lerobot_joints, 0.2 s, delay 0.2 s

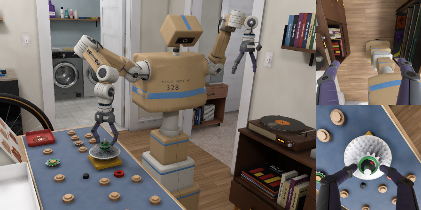R joints -10 121 -9 115 -58 18 77, 269 -520 974, 0 0 -100, 72 70 0, 49, tips 0 -33 146, 0 33 146. L joints 162 -3 -145 74 -81 81 -138, 361 193 1274, 0 0 -100, 0 -100 0, 126, tips 0 75 146, 0 -74 147. Torso joints 517. Base. Camera 1430 -945 1540, -82 49 -30, 50 87 5
{"right_j1.pos": -9.9, "right_j2.pos": 120.7, "right_j3.pos": -8.9, "right_j4.pos": 114.9, "right_j5.pos": -58.1, "right_j6.pos": 18.5, "right_j7.pos": 76.6, "right_grip.pos": 39, "right_thumb_x.pos": 0.0, "right_thumb_y.pos": -32.6, "right_thumb_z.pos": 146.0, "right_index_x.pos": 0.0, "right_index_y.pos": 32.9, "right_index_z.pos": 146.4, "left_j1.pos": 161.6, "left_j2.pos": -2.6, "left_j3.pos": -145.4, "left_j4.pos": 73.6, "left_j5.pos": -81.4, "left_j6.pos": 81.0, "left_j7.pos": -137.6, "left_grip.pos": 100, "left_thumb_x.pos": 0.0, "left_thumb_y.pos": 74.5, "left_thumb_z.pos": 146.0, "left_index_x.pos": 0.0, "left_index_y.pos": -74.0, "left_index_z.pos": 146.5, "t1.pos": 517.1, "forward.pos": 0.0, "left.pos": 0.0, "turn_left.pos": 0.0}

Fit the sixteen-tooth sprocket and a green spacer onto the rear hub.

{"right_j1.pos": -11.5, "right_j2.pos": 119.7, "right_j3.pos": -8.7, "right_j4.pos": 114.7, "right_j5.pos": -57.3, "right_j6.pos": 16.9, "right_j7.pos": 76.7, "right_grip.pos": 27, "right_thumb_x.pos": 0.0, "right_thumb_y.pos": -27.0, "right_thumb_z.pos": 144.9, "right_index_x.pos": 0.0, "right_index_y.pos": 24.4, "right_index_z.pos": 145.0, "left_j1.pos": 161.6, "left_j2.pos": -2.7, "left_j3.pos": -145.5, "left_j4.pos": 73.5, "left_j5.pos": -81.3, "left_j6.pos": 81.1, "left_j7.pos": -137.6, "left_grip.pos": 100, "left_thumb_x.pos": 0.0, "left_thumb_y.pos": 74.5, "left_thumb_z.pos": 146.0, "left_index_x.pos": 0.0, "left_index_y.pos": -74.0, "left_index_z.pos": 146.6, "t1.pos": 517.0, "forward.pos": -0.1, "left.pos": -0.1, "turn_left.pos": 0.0}
